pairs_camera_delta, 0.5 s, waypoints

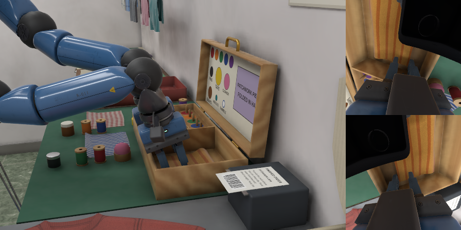R 9 122 843, 30 89 35, 94 -34 8, 29. L -15 84 961, 30 89 35, -93 34 -8, 29. Base. Camera 1177, -3 -95 -31

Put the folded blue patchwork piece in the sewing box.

R: position x=-13 y=-72 z=-26 rotation rx=-0.7 ry=-1.0 rz=+3.3 grip=+7 | L: position x=-14 y=-71 z=-25 rotation rx=-0.5 ry=-1.1 rz=+3.4 grip=+7 | base forward=+0 left=+0 turn_left=+0.0
